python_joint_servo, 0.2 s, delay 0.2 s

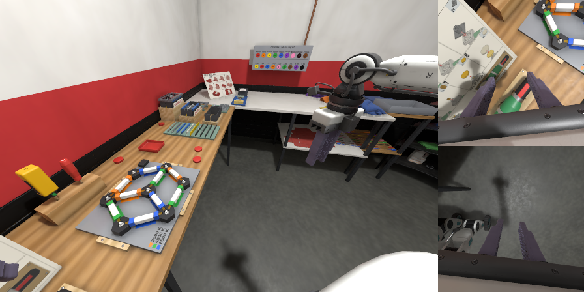R joints 12 112 -7 107 -67 89 17, 343 -480 242, 0 0 -100, -7 -100 0, 35. L joints 90 73 -74 137 -101 99 67, 392 309 205, 36 14 -92, 12 -99 -10, 71. Torso joints 395. Base. Head -26 34. Camera 150 -38 542, 74 -36 -56, -43 -90 0
right.servo_j([0.205, 1.963, -0.119, 1.861, -1.173, 1.550, 0.295])
right.gripper.move(0.035)
left.servo_j([1.570, 1.272, -1.296, 2.395, -1.766, 1.721, 1.178])
left.gripper.move(0.071)
torso.move(0.395)
base.move(0.000, 0.000, 0.000)
head.move(-0.449, 0.600)

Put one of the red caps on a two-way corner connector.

right.servo_j([0.203, 1.964, -0.117, 1.862, -1.174, 1.550, 0.296])
left.servo_j([1.573, 1.646, -1.220, 2.385, -1.582, 1.684, 0.753])
